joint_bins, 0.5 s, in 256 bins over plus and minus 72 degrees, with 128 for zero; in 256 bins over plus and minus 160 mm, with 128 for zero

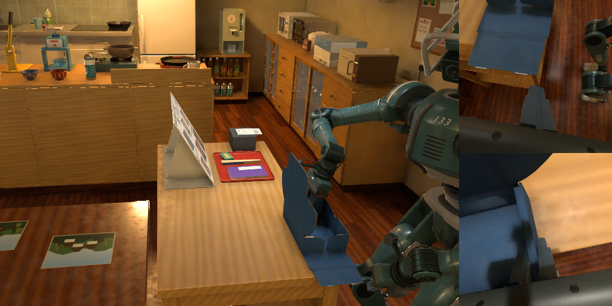R joints 65 38 -85 118 -132 86 80, 427 -110 116, 34 0 -94, 1 -100 0, 9. L joints 63 83 -94 114 -69 38 -83, 366 273 99, 18 -59 -79, -98 0 -22, 0. Torso joints 353. Base. Camera 881 1077 847, -14 -91 -40, -99 14 3

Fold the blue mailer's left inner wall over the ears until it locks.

128 128 128 128 128 128 128 14 128 115 119 122 127 116 131 0 128 128 128 128
